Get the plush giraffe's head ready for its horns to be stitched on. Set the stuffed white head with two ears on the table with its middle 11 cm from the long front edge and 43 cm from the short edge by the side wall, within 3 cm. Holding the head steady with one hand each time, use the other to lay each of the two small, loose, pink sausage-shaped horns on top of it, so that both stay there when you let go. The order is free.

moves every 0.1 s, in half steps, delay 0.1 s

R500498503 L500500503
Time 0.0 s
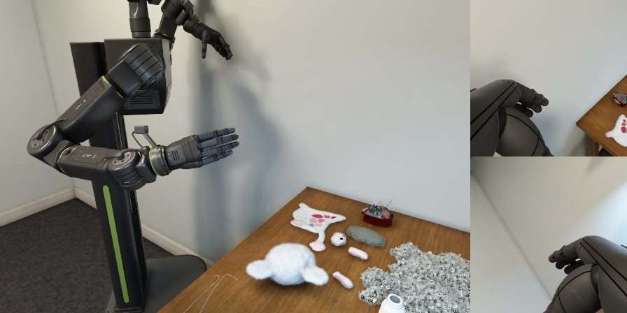C520 R487548404581496558552460425081t513490603i518589604m503590605r489590602l476588586e378563435 L482510511525588459415500447081t513510603i518411604m503411605r489410602l476412586e445446587

Rt500499500i500502500
Rt500493497i500508496m500505498r500502499
Rt500486493i500514492m500511494r500508496l500504497
Rt499483489i500518488m500516489r500512493l499509493
Rt500486489i500515489m500516488r500518487l498515486
Ri500511490m500511491r500513490
Rt500496495r500509493l499509491
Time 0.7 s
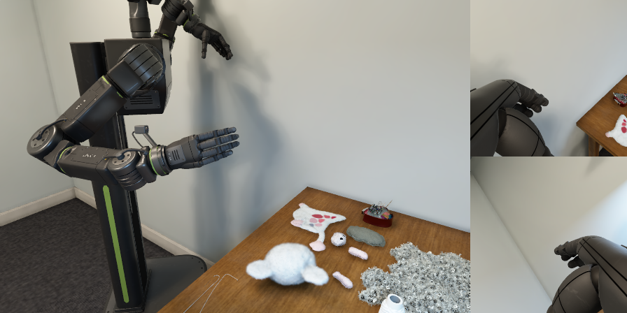C520 R487548404581496558552460425081t512471592i518606595m503607594r489605593l476597579e378563435 L482510511525588459415500447081t513510603i518411604m503411605r489410602l476412586e445446587

Rt500498498r500504497
Rl499503497
R501500502500504500500l499503496
R507500500501508502500l499503496
R518500497502516503500
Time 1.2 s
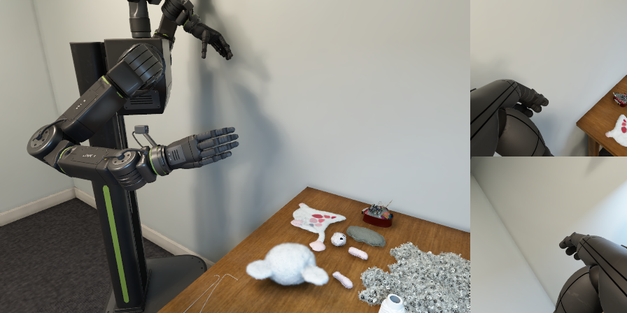C520 R488548403582496557551460424081t512469589i518610590m503610591r489611588l475603572e378563436 L482510511525588459415500447081t513510603i518411604m503411605r489410602l476412586e445446587

R529502496505526504500
R538504491507534510500
R546504491510538513500
R549502488510536520500
R550500487511534524500
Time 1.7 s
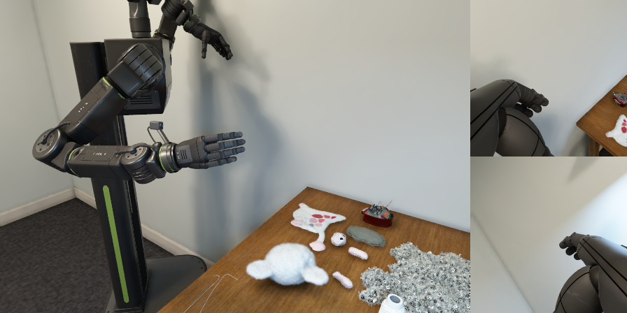C520 R495549401592498539536466413081t512469589i518610590m503610591r489611588l475604571e381566435 L482510511525588459415500447081t513510603i518411604m503411605r489410602l476412586e445446587

R548500487510530530500
R546500488509526536500
R546500488508522541500e529432398
R544500489507516542500e540430400
R543500490505512544500e548430407
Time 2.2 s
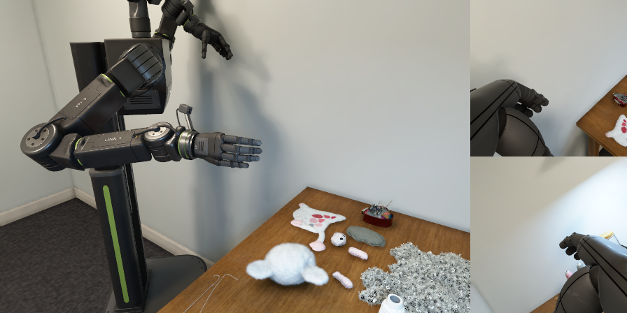C520 R506550397596519521524480405081t512469589i518610590m503610591r489611588l474604571e386555417 L482510511525588459415500447081t513510603i518411604m503411605r489410602l476412586e445446587

R540498490504510545500e555432414
R540498490502506546500e562436423
R538498491502504546500e567444432
R537498492501502544500e570454443
R534498492500500543500e571466454
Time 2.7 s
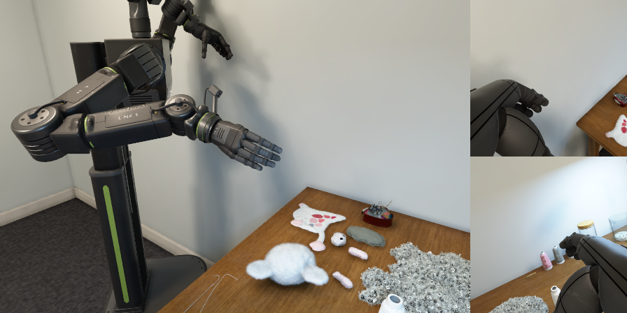C520 R515551394586549517524491403081t512469589i518610590m503610591r489611588l474605571e399542401 L482510511525588459415500447081t513510603i518411604m503411605r489410602l476412586e445446587

R528496494499500536500e562478466
R520496497499500528500e549486476
R512496499500500517500e532492486
Re515496494
hold
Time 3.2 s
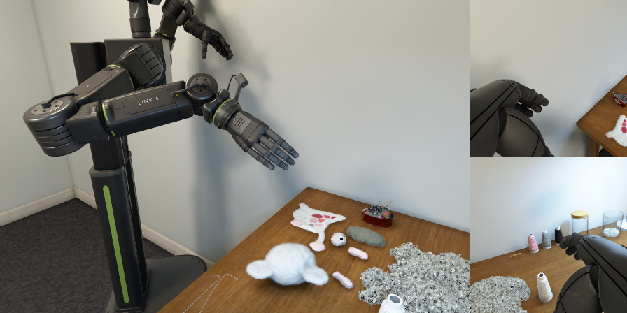C520 R520552393573566517526497403081t512469589i518610590m503610591r489611588l474605571e408539396 L482510511525588459415500447081t513510603i518411604m503411605r489410602l476412586e445446587

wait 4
R497498502
hold
hold
hold
L498498501
L506498488499504498500
L524498459496510498500e538510474
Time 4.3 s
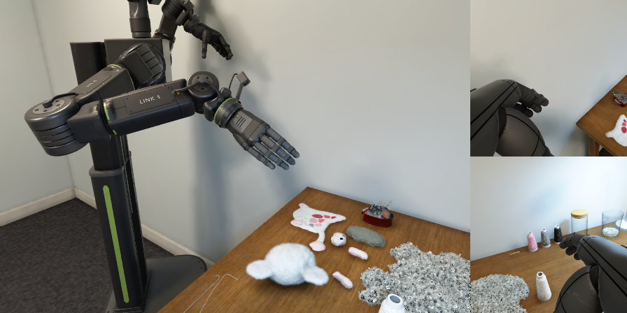C520 R519552393573567517525497403081t512469589i518610590m503610591r489611588l474605571e408539396 L482510511525588459415500448081t513510603i518411604m503411605r489410602l476412586e446446586

L549498416493518498500e574526449
L576504371490526497500e610548423
L594516332486532495500e632574399
R500498500 L600530307481536492500e640602383
L596544301477534490500e631628374
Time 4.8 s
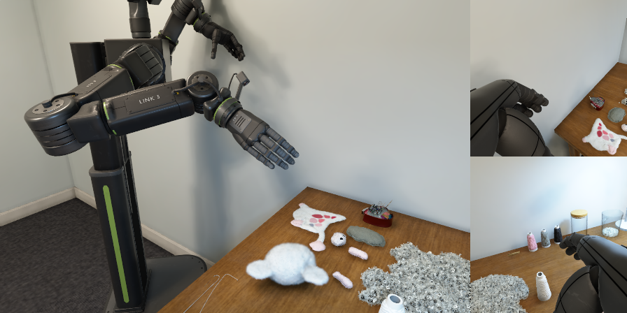C520 R519552393573567517525497403081t512469589i518610590m503610591r489611588l474605571e408539396 L495511487519585451408499462081t513510603i518411604m503411605r489410602l476412586e467457570

L580554310476530488500e609642376
L561556332477524490500e581642384
L540550363480518490500e554626402
L524540402484510492500e530596427
L511524444e515560454
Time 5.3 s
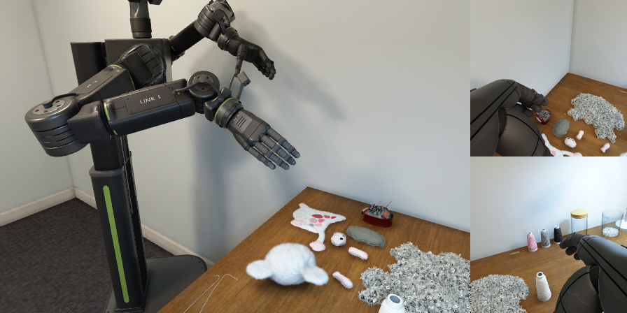C520 R520551393573567517525497403081t512469589i518610590m503610591r489611588l474605571e408539396 L511522450513577437402500480081t513510603i518411604m503410605r489410602l476412586e484483548

L502510476
hold
L497500500
hold
hold
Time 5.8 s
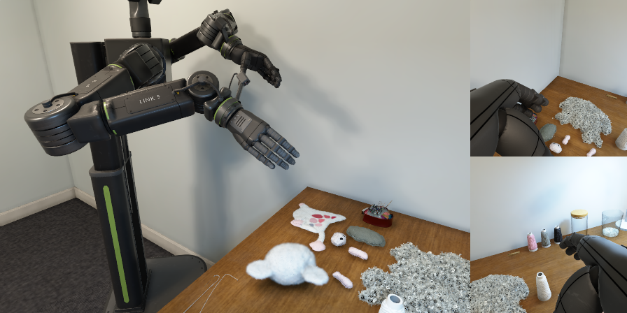C520 R519551393573567517525497403081t512469589i518610590m503610591r489611588l474605571e408539396 L512524445514574435402501481081t513510603i518411604m503411605r489410602l476412586e485487545

hold
hold
L495496504
L494496505
hold
hold
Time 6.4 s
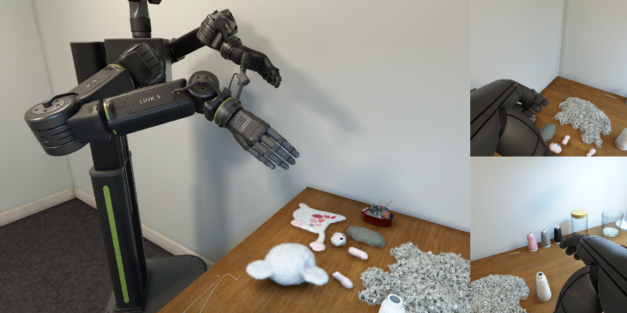C520 R519551393573567517526497403081t512469589i518610590m503610591r489611588l474605571e408539396 L511524445514574434402502481081t513510603i518411604m503411605r489410602l476412586e485486545

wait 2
L502500499497504500500
L509504488491508502500
L519510476482516503500e520548503
L531518462474524505500e528578507
L545526454464530505500e532606509
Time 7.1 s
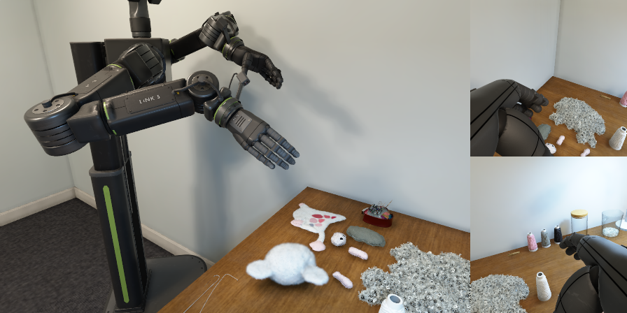C520 R519551393573567517525497403081t512469589i518610590m503610591r489611588l474605571e408539396 L513525442509570429401499487081t513510603i518411604m503411605r489410602l476412586e488493546

L556542455458534501500e530632510
Re500500500 L561560462453534498500e523654510
L559582476454532492500e508672511
L550604490458528487500e493672510
L536622501464524485500e476666508
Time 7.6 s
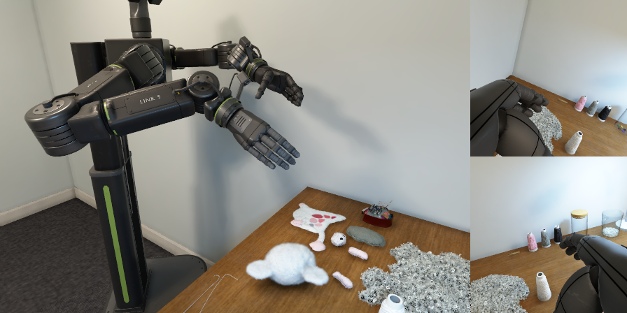C520 R520551393573567517525497403081t512469589i518610590m503610591r489611588l474605571e408539396 L525535433490546412401500512081t513510603i518411604m503410605r489410602l476412586e492524548

L516632508471520484500
L500628513476516485500
L488610514483512488500
L486580511491508492500
L488544507
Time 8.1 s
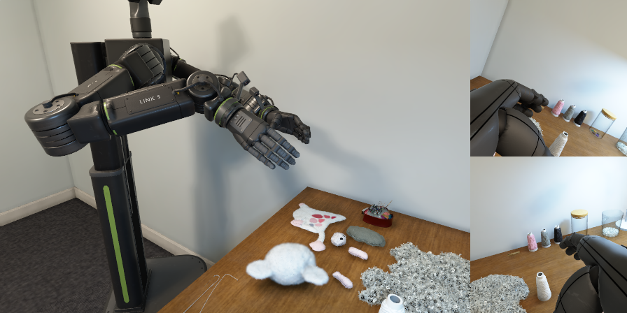C520 R519551393573567517525497403081t512469589i518610590m503610591r489611588l474605571e408539396 L528560434481531407404513524081t513510603i518411604m503410605r489410602l476412586e484550549

L492518503499502498500
hold
L497500502
hold
hold
hold
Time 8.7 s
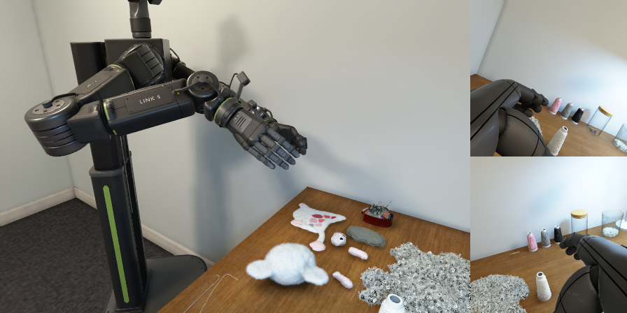C520 R519551393573567517526497403081t512469589i518610590m503610591r489611588l474605571e408539396 L527564434480530407404514525081t513510603i518411604m503410605r489410602l476412586e483551549

R497504502 L498504501
R497514502e500516500 L498514501e499514496
R497526502e502530499 L497526502e500528497
R498538501e502544499 L497538502e500542497
R498548501e502550499 L500548503e500548497
R498558501e500556500 L498558501e496556495
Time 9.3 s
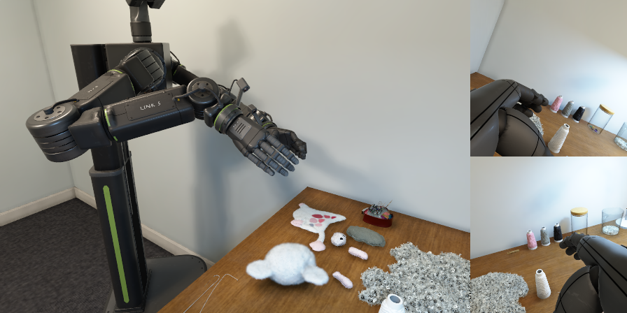C520 R519557393573567517525497403081t512469589i518610590m503610591r489611588l474605571e408545396 L527570434480530407404515525081t513510603i518411604m503410605r489410602l476412586e483558549

R497566502e498558501 L497566502e495560494
R497562502e498558501 L497560502e496558495
R497556502e500556500 L497556502e498554497
R497552502e502554499 L497552502e499552496
R498548501e502552499 L497550502e500550497
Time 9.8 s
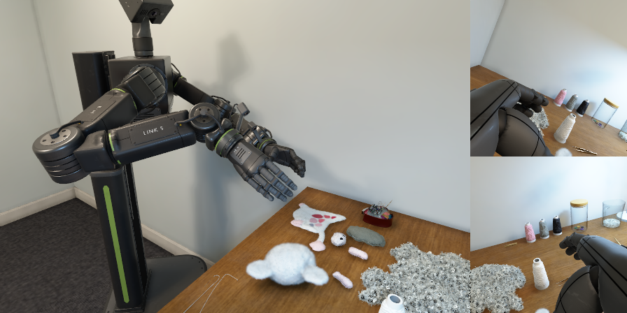C520 R519570393573567517525497403081t512469589i518610590m503610591r489611588l474605571e408557396 L527583434480530407404514525081t513510603i518411604m503410605r489410602l476412586e482570549

R498550501e502552499 L497550502e500550497
R498548501e502552499 L498548501e500550497
R497550502e502552499 L498550501e500552497
R497552502e502554499 L498552501e500554497
R498556504e502558499 L497556502e499556496
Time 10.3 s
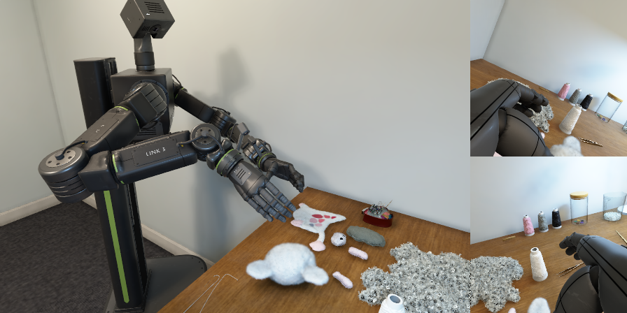C520 R519581393573567517525497403081t512469589i518610590m503610591r489611588l474605571e408568396 L527594434480530407404514525081t513510603i518411604m503410605r489410602l476412586e482582549

R500552503e503556500 L497552502e500554497
R498550501e502554499 L497550502e500552497
R498552501e500554500 L498552501e500552497
R497554502e500554500 L498554501e499554496
R497554502e500554500 L498554501e499554496
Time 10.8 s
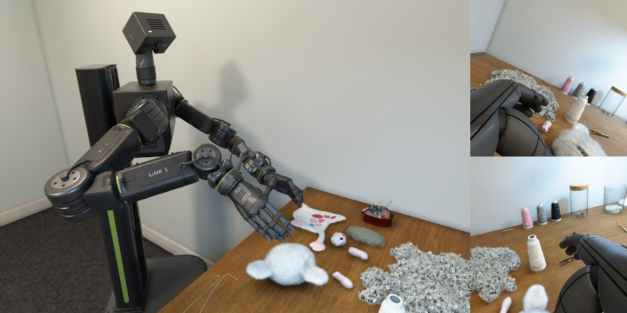C520 R519593393573567517526497403081t512469589i518610590m503610591r489611588l474605571e408580396 L527606434480530407404514525081t513510603i518411604m503410605r489410602l476412586e482593549

R498552501e500554500 L497552502e500554497
R498550501e502554499 L497550502e500552497
R498548501e502552499 L497548502e502550499
R497544502e502550499 L498544501e502548499
R497536502e503546498 L498536501e504542499
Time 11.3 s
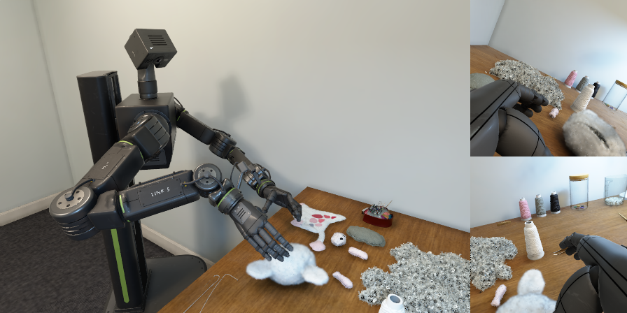C520 R519604393573567517525497403081t512469589i518610590m503610591r489611588l474605571e408592396 L527617434480530407404514525081t513510603i518411604m503410605r489410602l476412586e483605549

R498524501e503534498 L498524501e503528500
hold
R498502501
hold
hold
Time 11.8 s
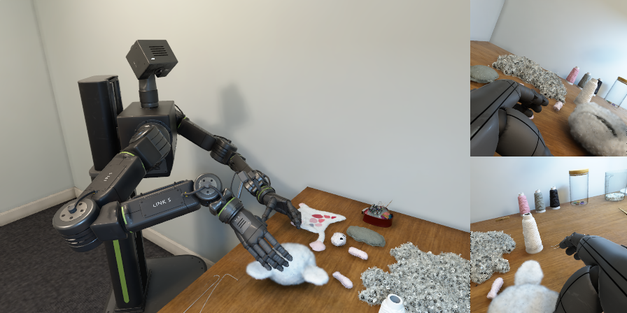C520 R519608393573567517526497403081t512469589i518610590m503610591r489611588l474605571e408596396 L527621434480530407404515525081t513510603i518411604m503410605r489410602l476412586e483608549

R500502503
R504512505e507514502
R510524507498500501500e514528505
R520542510e522544509
R527556512e527542510
R526556515
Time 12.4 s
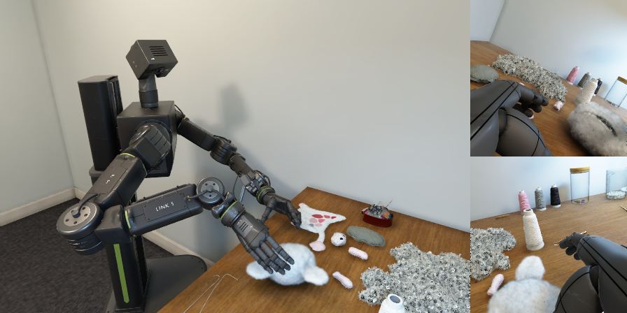C520 R522613394572567517525496403081t512469589i518610590m503610591r489611588l474605571e412602397 L527621434480530407404514525081t513510603i518411604m503410605r489410602l476412586e483608549

R522548513
R516536511
R512526509
R506516505
hold
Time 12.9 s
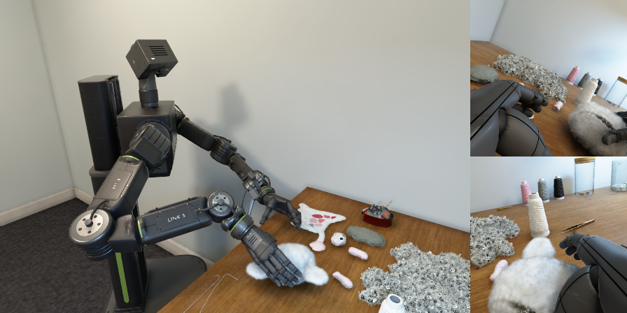C520 R526623396572567516525496403081t512469589i518610590m503610591r489611588l474605571e415604397 L527621434480530407404514525081t513510603i518411604m503410605r489410602l476412586e483608549

hold
hold
Rt500502502i500497502m500497502r500496503l501497504
Rt500508507i500492507m500492507r500491507l502493508
Rt500511509i500489509m500488509r500487509l502489510
Rt500510507i500488508m500488508r500487509l501489510
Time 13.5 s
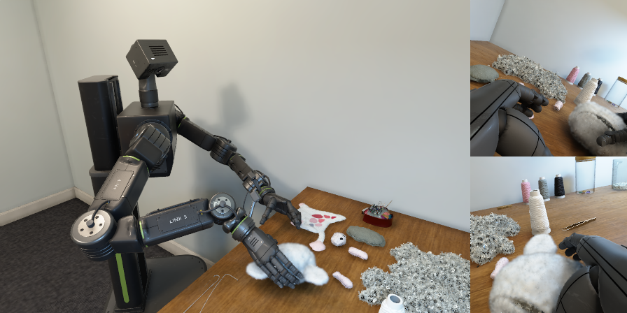C520 R527623396572567517526496403081t512473593i518606594m503606595r489606592l476600576e415604397 L527621434480530407404514525081t513510603i518411604m503410605r489410602l476412586e483608549

Rt501507504i500487508m500488508r500488508l500489508
Ri500487507m500488506r500488505l500490507
Rt500504502i500489505m500489504r500487503l500495503
Rt500506503m500494501r500495501
Rt499508504i500496501m500495500r500496500l500497501
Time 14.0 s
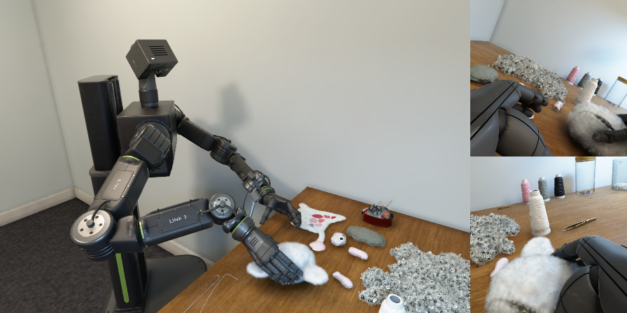C520 R527623396572567516526496403081t513483600i518588604m503587605r489585602l477585587e415604397 L527621434480530407404514525081t513510603i518411604m503410605r489410602l476412586e483608549

Rt500509504m500496500r500498500l500498501
Rt500512504i500498501
Rt500501500
hold
Ri500496501
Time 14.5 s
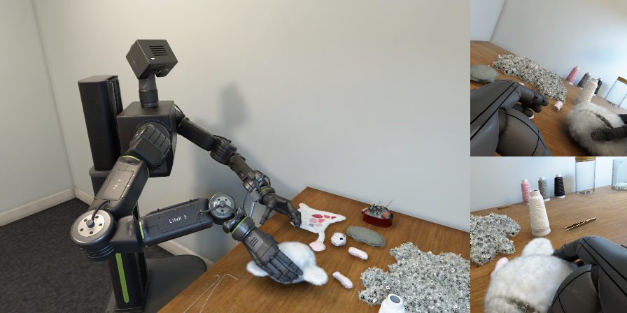C520 R527623396572567517526496403081t514486602i518590604m503586605r489584602l477582589e415604397 L527621434480530407404514525081t513510603i518411604m503410605r489410602l476412586e483608549

Ri500496501
Ri500497501
Ri500498501
hold
Ri500497501
Ri500496501
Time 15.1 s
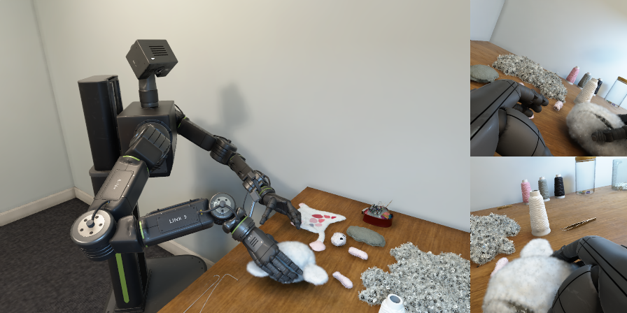C520 R527623396572567516526496403081t514484601i518588605m503585605r489583602l477582589e415604397 L527621434480530407404514525081t513510603i518411604m503410605r489410602l476412586e483608549

Ri500495500
Rt499504501i500498501m500499500r500497500l500499500
Rt499509503i500495502m500497501r500496500
Rt499514504i499492503m500495501l500499501
Rt499514504m500495500
hold
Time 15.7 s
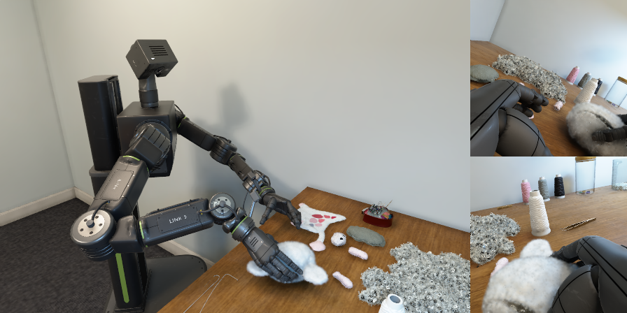C520 R527623396572567516526496403081t514487602i518587605m503584606r489582602l477580590e415604397 L527621434480530407404514525081t513510603i518411604m503410605r489410602l476412586e483608549

hold
hold
Rt499516504i500488501m500492500r500495500l500498501
Rr500494500l500497501
Rr500494500
Rt499517504m501492500r500494500l500497501
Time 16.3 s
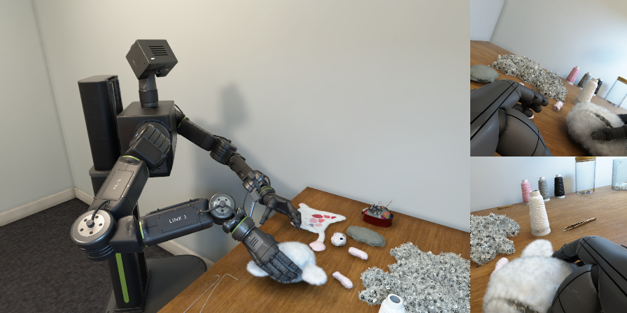C520 R527623396572567516526496403081t515487602i518585604m503583605r489581602l477577591e415604397 L527621434480530407404514525081t513510603i518411604m503410605r489410602l476412586e483608549

Rr500497501
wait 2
Rr500498500
R500498503500498500500
R498494501500494500500
R498486501500488500500
R500476500500478500500
R500466500500470500500e486496501
R498464507500462500500e485500504
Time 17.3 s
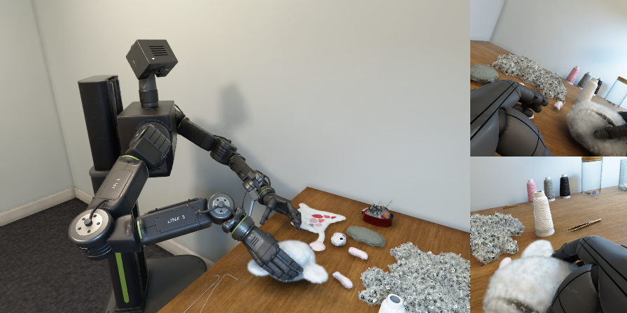C520 R527621396570568523534496406081t515488603i518584605m503583605r489581602l477577591e413603397 L527621434480530407404514525081t513510603i518411604m503410605r489410602l476412586e483608549

R495468514500458500500e486504505
R494476525499456498500e488502504
R492486533500456497500e489506506
R491494542502454499500e494508505
R491498544500454500500e498508504
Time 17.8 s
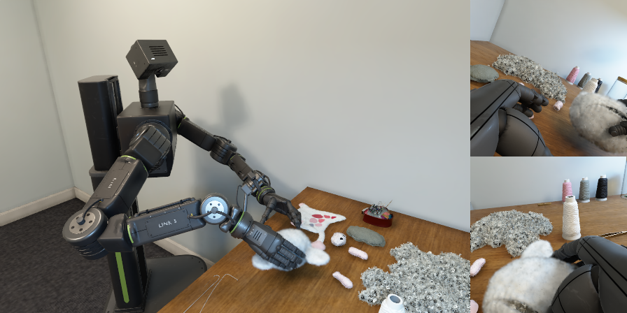C520 R526616401560568543561497421081t515488603i518584605m503583605r489581602l477577591e411604398 L527621434480530407404514525081t513510603i518411604m503410605r489410602l476412586e483608549

R491500544500454500500e502500499
R492500546500454500500
R490500547500454500500e509498496
R490500547500456500500e516510501
R491500544500458497500
